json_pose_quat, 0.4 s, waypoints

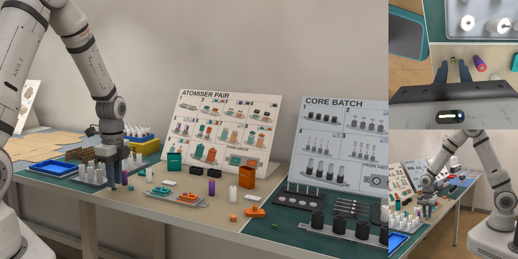R 459 176 830, 0 0 -100, 92 38 0, 23. Base. Camera -61 -696 1208, 68 70 -21, 72 -70 0
{"arm": {"position": [0.459, 0.176, 0.830], "rotation": [0.000, 0.556, 0.831, -0.002], "gripper": 0.023}, "base": [0.000, 0.000, 0.000]}

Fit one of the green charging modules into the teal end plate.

{"arm": {"position": [0.459, 0.176, 0.816], "rotation": [0.001, 0.556, 0.831, 0.000]}}
